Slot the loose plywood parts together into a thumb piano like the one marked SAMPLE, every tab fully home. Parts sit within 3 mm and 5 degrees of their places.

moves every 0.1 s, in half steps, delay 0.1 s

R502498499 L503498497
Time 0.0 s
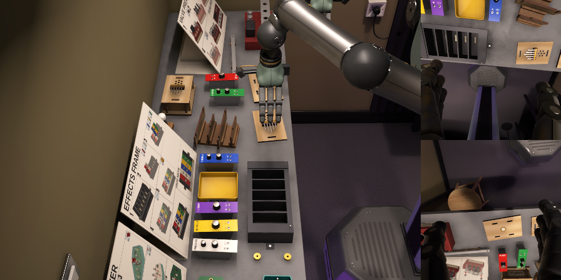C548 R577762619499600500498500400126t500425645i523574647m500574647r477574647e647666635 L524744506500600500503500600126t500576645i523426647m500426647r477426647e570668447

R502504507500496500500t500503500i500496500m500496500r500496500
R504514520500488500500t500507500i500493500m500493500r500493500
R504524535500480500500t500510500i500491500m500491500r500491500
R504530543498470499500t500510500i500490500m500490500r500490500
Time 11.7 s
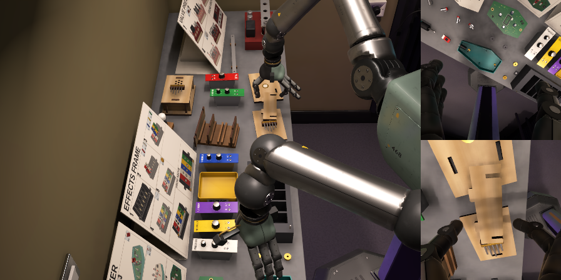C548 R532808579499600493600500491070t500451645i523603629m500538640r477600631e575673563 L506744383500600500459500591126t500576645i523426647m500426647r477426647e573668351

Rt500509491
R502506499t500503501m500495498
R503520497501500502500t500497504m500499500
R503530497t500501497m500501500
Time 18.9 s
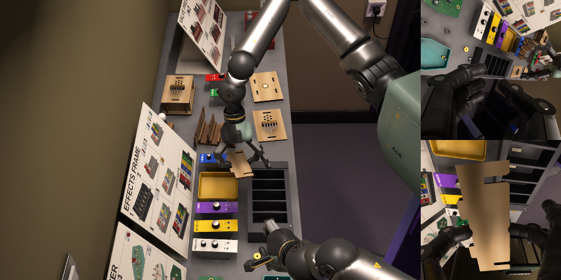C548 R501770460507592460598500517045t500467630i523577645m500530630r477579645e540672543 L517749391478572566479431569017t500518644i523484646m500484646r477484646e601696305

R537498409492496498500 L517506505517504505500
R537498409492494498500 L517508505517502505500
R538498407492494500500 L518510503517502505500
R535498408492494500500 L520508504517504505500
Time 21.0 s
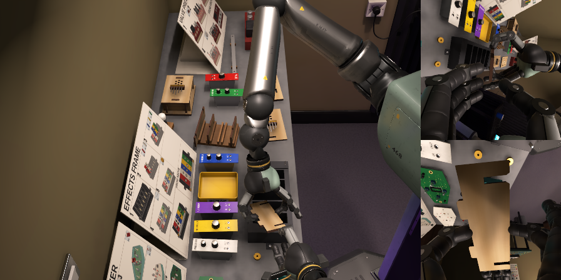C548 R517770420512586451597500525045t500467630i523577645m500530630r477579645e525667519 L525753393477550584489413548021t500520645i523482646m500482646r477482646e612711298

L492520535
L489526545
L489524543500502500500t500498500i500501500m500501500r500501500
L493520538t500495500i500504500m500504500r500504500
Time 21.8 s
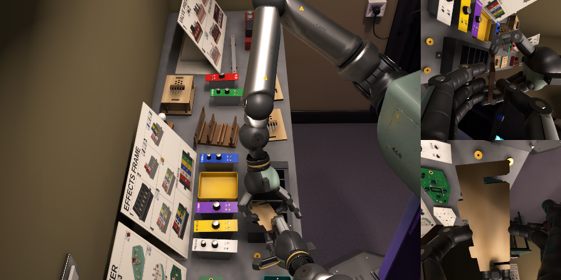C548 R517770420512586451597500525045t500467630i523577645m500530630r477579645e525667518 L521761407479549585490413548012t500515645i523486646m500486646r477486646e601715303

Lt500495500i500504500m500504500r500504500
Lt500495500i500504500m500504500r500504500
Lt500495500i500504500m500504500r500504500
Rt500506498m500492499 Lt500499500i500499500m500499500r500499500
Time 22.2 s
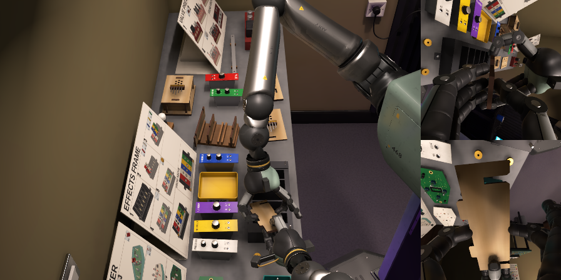C548 R517770420512586451597500525045t500467630i523577645m500530630r477579645e525667518 L520761408478549585490413548003t500511646i523490647m500490647r477490647e601715304

Rt500502500m500497500 L504498501t500488494i500505498m500505498r500505498
R502496501t500500501m500500499 Lt500477486i500512494m500512494r500512494
Rt500499501m500500499 Lt500470480i500517492m500517492r500518492
Rm500500499
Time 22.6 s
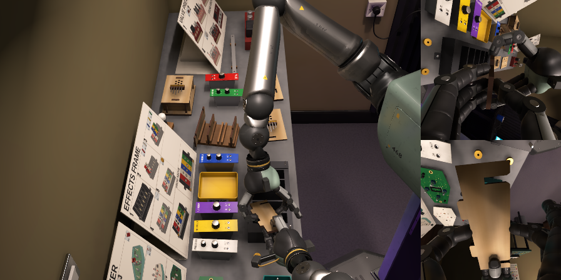C548 R516770420512586451597500525048t500466631i523577645m500532631r477579645e525667519 L521761408478549585490413548000t500508644i523490646m500490646r477490646e601715304

Rt500499501m500500499
Rt500497505m500502503 Lt500472482
Rt500490510i500508496m500508511r500508496 Lm500517492
R501494502t500491512i500516491m500508513r500514492
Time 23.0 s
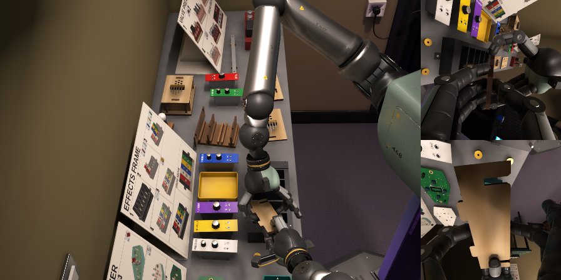C548 R516770420512586451597500525052t500464634i523578645m500533633r477580645e525667519 L521761408478549585490413548000t500508644i523490646m500491646r477491646e601715304

R499478512t500490509i500517490m500510511r500513492
R497458524t500495505i500515490m500506506r500510493
R494440534t500499502i500510493r500509493
R493432539i500507495r500509493
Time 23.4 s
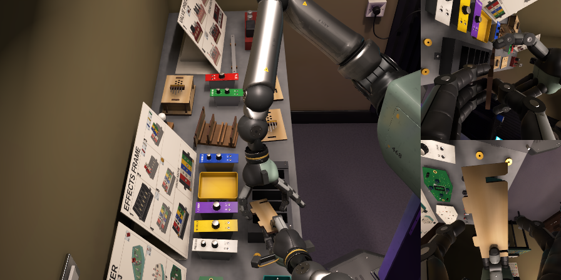C548 R515764423512586451597500525075t500453645i523597634m500545646r477595636e528666522 L521761408478549585490413548000t500508644i523491646m500491646r477491646e601715304

R494438534
R497452524t500500499
R498472514i500502498
Rr500501499
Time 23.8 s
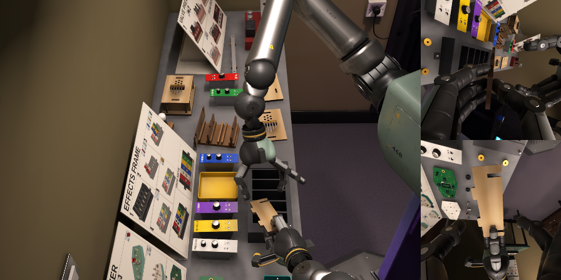C548 R514752430512586451597501525075t500453645i523601631m500546646r477602630e536663532 L521761408478549585490413548000t500508644i523491646m500491646r477491646e601715304

hold
hold
hold
Rt500495502i500498501m500504501r500496503
Rt500486503i500491507m500512502r500487510
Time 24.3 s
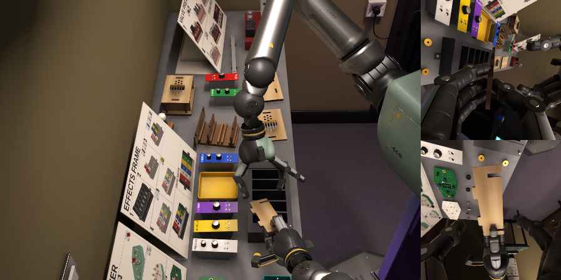C548 R514752430512586451597500525075t500453645i523601631m500546646r477602629e537663532 L521761408478549585490413548000t500508644i523491646m500491646r477491646e601715304

Rt500478502i500481512m500522501r500478514
Rt500480500i500484510m500522499r500477513
Rt500483497i500485506m500516498r500483508
hold
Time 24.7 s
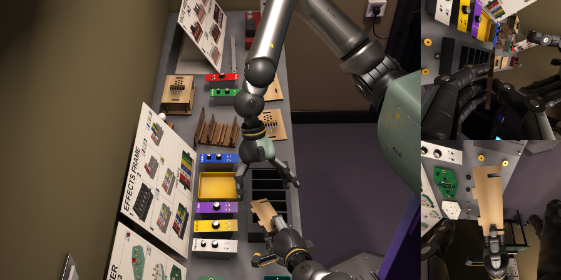C548 R514752430512586451597500525120t500431647i523578646m500569648r477579644e537663532 L521761408478549585490413548000t500508644i523491646m500491646r477491646e601715304

Rt500495498
Ri500501499r500499501
Rt500501500i500499500m500498500r500497501 L502498499501498498500t500473483i500517492r500517492
Rt500505500i500495500m500494500r500494500 L502498499504492487500
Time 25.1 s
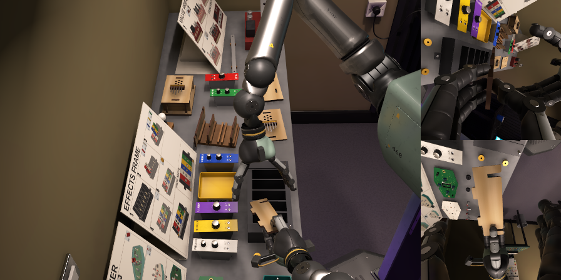C548 R514752430512586451597500525126t500425645i523573647m500574646r477574646e537663532 L521761408478549585490413548000t500508644i523491646m500491646r477491646e601715304

Rt500508500i500492500m500491500r500491500 L502500501507486475500
R502498499502498501500t500510500i500491500m500490500r500490500 L502500501509482469500
Rt500510500i500490500m500490500r500490500 L502498501508480467500
R502498501499498502500t500508500i500490500m500490500r500489500 L502498499508482467500
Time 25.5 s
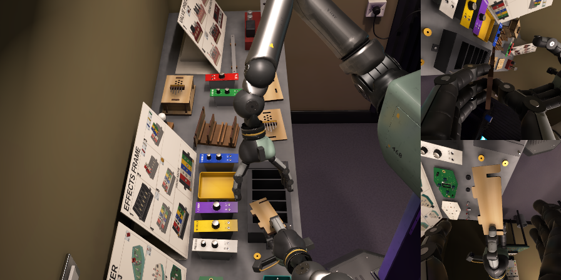C548 R514752430513587452597500526113t500433645i523565647m500564647r477564647e537662532 L520761408478548585472414542000t500508644i523491646m500491646r477491646e601717304

R502498501t500506500i500489500m500490500r500489500 L504498501509482469500
Rt500506500i500489500m500489500r500489500 L504498501509482469500
R502498499501498502500t500506500i500489500m500489500r500489500 L502498499508480467500
Rt500507499i500489500m500489500r500489500 L502498499508480467500
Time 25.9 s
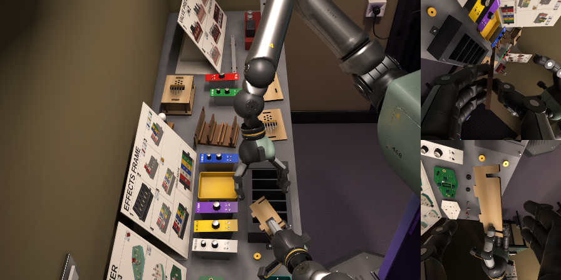C548 R514752430512587452596501527090t500443646i523550647m500550647r477549647e537662531 L521761408478549585444423530000t500508644i523491646m500491646r477491646e601719304

Rt500508499i500489500m500489500r500489500 L502498501510482467500
R502498501500498500500t500509500i500489500m500489500r500489500 L504500501509482469500
Rt500510500i500489500m500488500r500488500 L502498501509482469500
Rt500510500i500488500m500488500r500488500 L502498501508482467500
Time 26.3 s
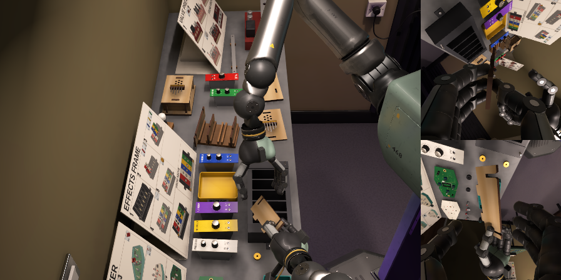C548 R514752430512587452596502528068t500451645i523537647m500537647r477536647e537662531 L521761408478549585423438516000t500508644i523491646m500491646r477491646e602721304

R502496499499498502500t500510500i500488500m500488500r500488500 L502498501508480467500
Rt500510500i500488500m500488500r500489500 L502498501509480469500
R502498499501498502500t500511500i500494500m500494500r500494500 L504498499509482469500e500504500
Rt500512500i500495500m500495500r500496500 L502498499507482469500
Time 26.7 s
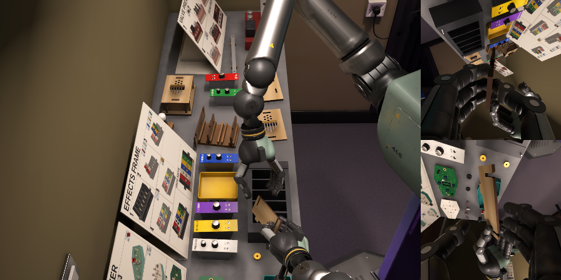C548 R514751430512587452596502529045t500461645i523525647m500524647r477523647e537662531 L520761408478549585410456502000t500508644i523491646m500491646r477491646e602723304

Rt500512500 L502498499508482467500
R502496501t500512500 L502498501510482467500
R502498501499498502500t500508498i500495499m500495499r500495499 L502498501510482467500
R502498501t500502500i500499500m500499500r500499500 L502498501507480469500
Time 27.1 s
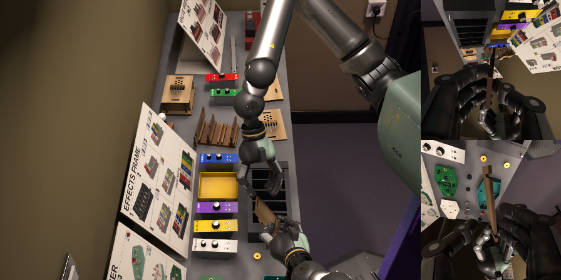C548 R514751430512587453595503530028t500474645i523520647m500519647r477520647e537661530 L521761408479549585403479487000t500508644i523491646m500491646r477491646e601724304

Rt500503500m500501500 L502498501507482471500
Ri500501500m500502500 L504500501505490483500
Rt500502500r500501500
L502498499
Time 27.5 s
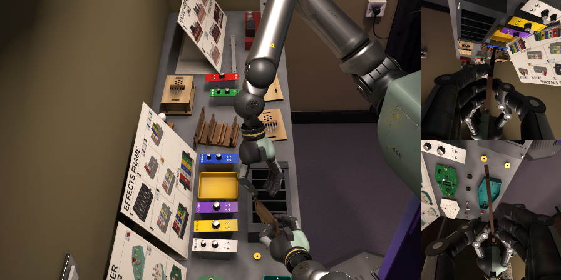C548 R514751430512587453595504530022t500479645i523519647m500519647r477518647e537661530 L521761408478549585403500475000t500508644i523491646m500491646r477491646e601725305

L502498499500500500500
hold
R504500499
R507516492500498500500 Lt500474484r500518491
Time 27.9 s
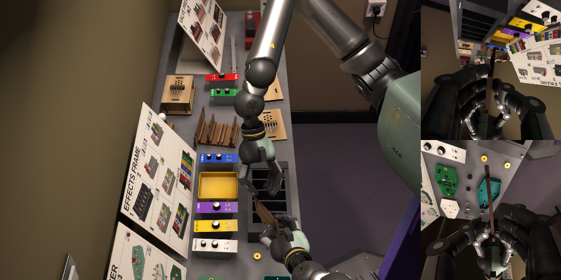C548 R513751430512587453595504530022t500479645i523519647m500519647r477519647e537661530 L521761408478549585403500475000t500508644i523491646m500491646r477491646e601725305

R509530484
R509536482
R509536482t500502500i500498500m500498500r500498500
R509530484t500505500i500495500m500495500r500495500
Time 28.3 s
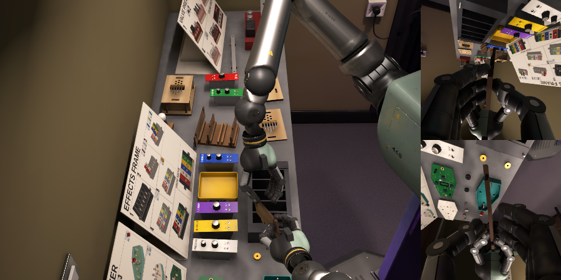C548 R515758427512587453595503531022t500479645i523519647m500519647r477519647e532663525 L521761408478549585403500475000t500508644i523491646m500491646r477491646e601725305

R508522486498500501500t500505500i500495500r500495500
R507520490t500505500i500495500m500495500r500495500
R507518492t500505500i500495500m500495500r500494500
R504510493t500505500i500495500m500495500r500494500
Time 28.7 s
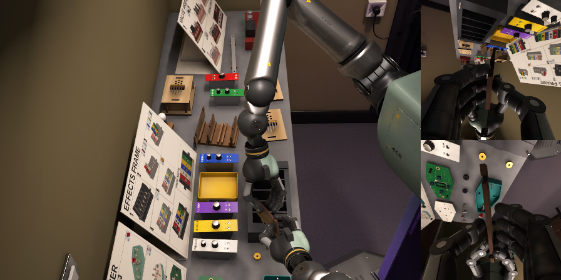C548 R516763424512587452595504531013t500484645i523514647m500514647r477514647e530664523 L521761408478549585403500475000t500508644i523491646m500491646r477491646e601725305

Rt500503500i500495500m500495500r500494500
Rt500499500i500494500m500495500r500494500
Ri500494500m500495500
Rt500507497i500497498m500497498r500497498
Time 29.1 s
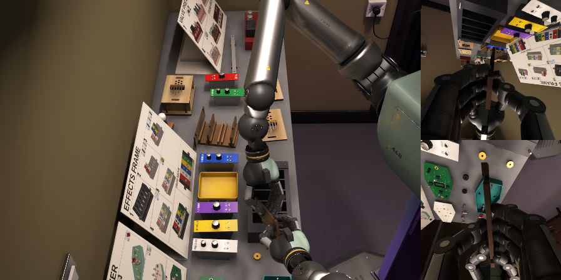C548 R516765423512587452595504531005t500486645i523508647m500508647r477507647e529664522 L521761408479549585403500475000t500508644i523491646m500491646r477491646e601725305

Rt500521491i500493496m500492496r500492496
R502500501t500531482i500488493m500487493r500486492 Lt500486493i500509496m500509496r500509496
Rt500532480i500485492m500485492r500484491 L502498499t500500499i500501500m500501500r500501500
Ri500484492m500484492r500483492 Lt500501500i500499500m500499500r500499500
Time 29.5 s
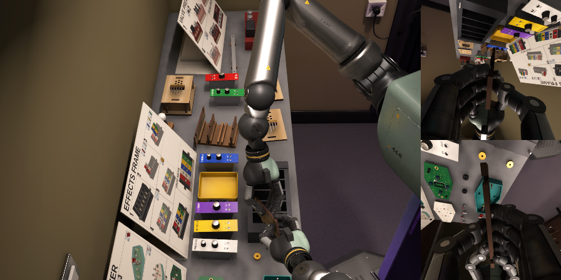C548 R516765423512587452595504531000t500489645i523507646m500507646r477506647e529664522 L521761408479549585403500475000t500508644i523491646m500491646r477491646e601725305

Rt500530481 L503496497
Lt500500499i500498500m500499500
Lm500499500r500500499
Lt500504499i500495500m500495499r500496499
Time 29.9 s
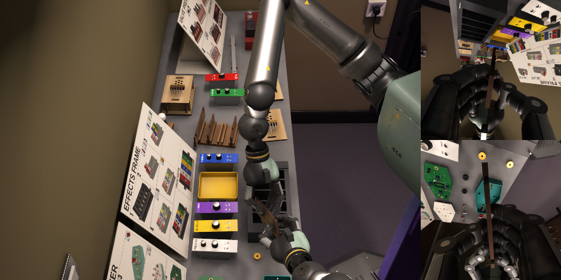C548 R516765423512587452595504531000t500489644i523507646m500506646r477506647e529664522 L521761407478549585403500475004t500511644i523489646m500489646r477488647e602725304

Lt500510500i500492500m500492500r500492500
L504494493t500510501i500494500r500492500
L508488481t500507501m500496501r500496501
L512480468t500503501i500498501
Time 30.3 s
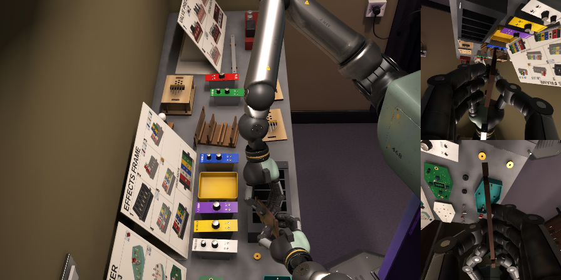C548 R516765423512587452595504531000t500489644i523507646m500507646r477506647e529664522 L521761407478549585403500475018t500518644i523483646m500482646r477482646e602725304

L515472455
L514472452
L513476462
L505480476496500499500
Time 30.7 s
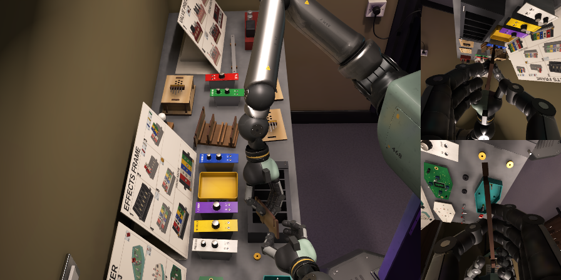C548 R516765423512587452595504531000t500489644i523507646m500507646r477506647e529664522 L523756398478549585403500475022t500521645i523481647m500481647r477481647e608722301

L493484488488500497500
R501490502 L481484492478500496500e461452511
R501476502 L473480494471500493500
R503464511t500529482r500482491 L471478492467500490500
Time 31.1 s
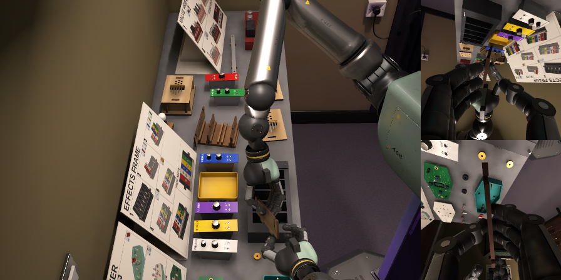C548 R516763423512587452595504531000t500489644i523507646m500507646r477506647e530663522 L521752393479558579403500475022t500521645i523481647m500481647r477481647e603712302

R506458529 L472478490465500490500
R510468557502500499500 L476478491465500492500
R512484585506502500500 L478480491465502492500
R516502603508502500500 L478482491465500492500
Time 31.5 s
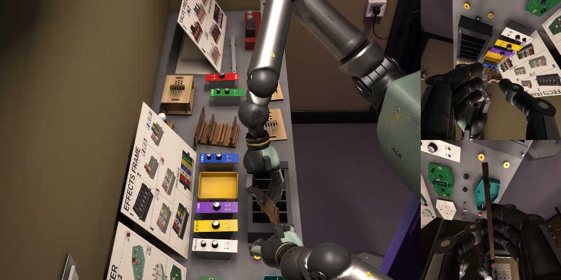C548 R517757429512587453595504531000t500489644i523507646m500507646r477506647e535663530 L515749391484575564403500475022t500521645i523481647m500481647r477481647e594701308

R516512607508502500500 L480484490465500492500e453424561
R515518605510502501500 L482486491465500492500e459418567
R516520603510504501500 L484488489465500492500e463416577
R516522601510504501500e547560568 L487490488465500492500e468422580
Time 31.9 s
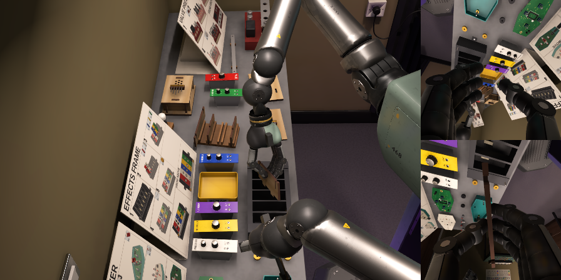C548 R520760454511590458596502529000t500489644i523507646m500507646r477506647e549673551 L510746388490591540403500475022t500521645i523481647m500481647r477481647e583681325

R516522594510502501500 L489490486467500492500e474432580
R515522592510502501500e551526540 L491492489469500493500e476440582
R516524594512504501500e564490525 L493494488469500493500e478446587
R517524597512504501500e569466514 L496496486469500493500e480454588
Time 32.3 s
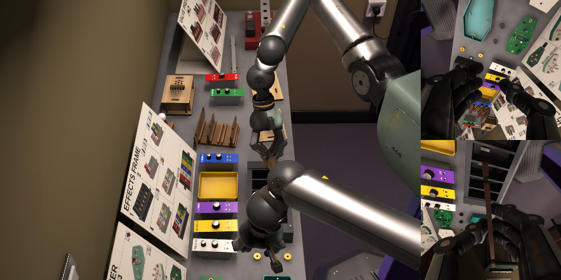C548 R522765475509592463596501527000t500489644i523507646m500507646r477506647e561680562 L507744386496598517403500475022t500521645i523481647m500481647r477481647e578667342

R518526601510504501500 L497496489474500495500e483468578
R516526601510504501500 L500496494482500497500e487480559
R516528601510502501500 L502498494490500497500
R516526601511502499500
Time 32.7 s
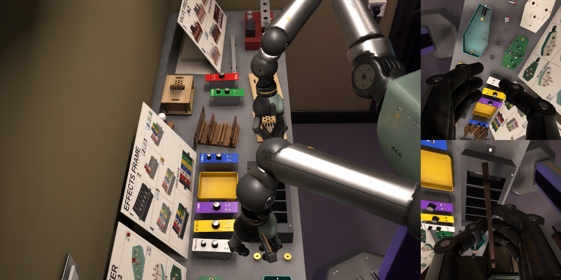C548 R525770494508595469597500525000t500489644i523507646m500507646r477506647e573673563 L506744384500600502403500475022t500521645i523481647m500481647r477481647e576662352

R514526600511504499500
R515526598510504501500
R517526599510504501500
R518526601510504501500
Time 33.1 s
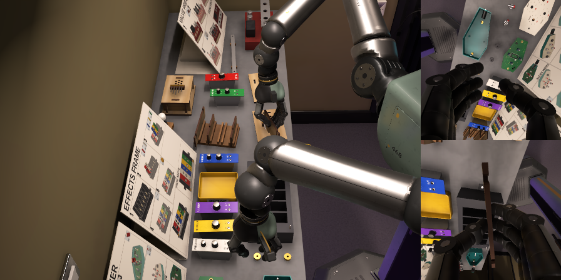C548 R527777516507597475597498522000t500489644i523507646m500507646r477506647e582667561 L506744383500600500403500475022t500521645i523481647m500481647r477481647e576662354

R516526601510504501500
R515526598511504499500
R516526601511504499500
R516526601510504501500
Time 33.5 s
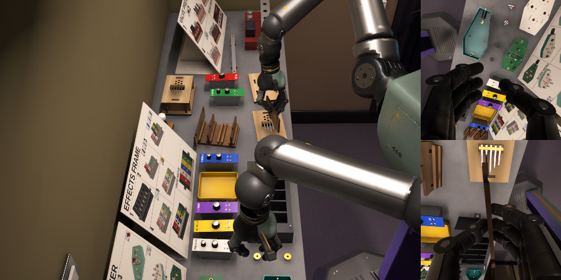C548 R530784541507598482598496519000t500489644i523507646m500507646r477506647e585664560 L506744383500600500403500475022t500521645i523481647m500481647r477481647e576662354

R517526599510504501500
R517526599511504499500
R517526599511504499500t500529483i500483491r500482490
R515526598510504501500e474510503
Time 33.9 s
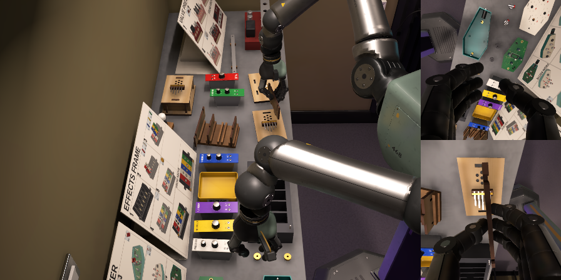C548 R533789560507599488599495516000t500489644i523507646m500507646r477506647e584665560 L506744383500600500403500475022t500521645i523481647m500481647r477481647e576662354

R514526600510504501500e474516505
R516526601511504499500
R516526601511504499500
R514526600511504499500
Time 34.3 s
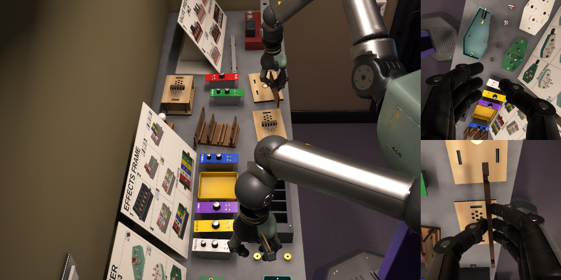C548 R536796582507600494599493513000t500489644i523507646m500507646r477506646e579668561 L506744383500600500403500475022t500521645i523481647m500481647r477481647e576662354

R517526599508502500500
R515524592506502500500
R511518574
R510512551504500501500
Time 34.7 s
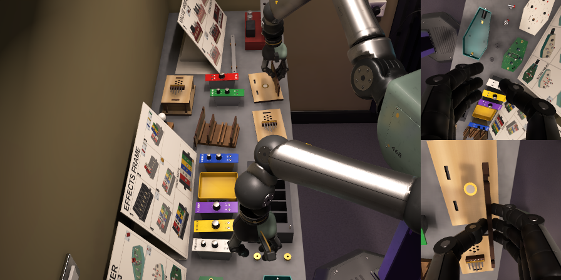C548 R538803606508600500599492510000t500489644i523507646m500507646r477506646e573678565 L506744383500600500403500475022t500521645i523481647m500481647r477481647e576662354

R505504524
hold
hold
hold
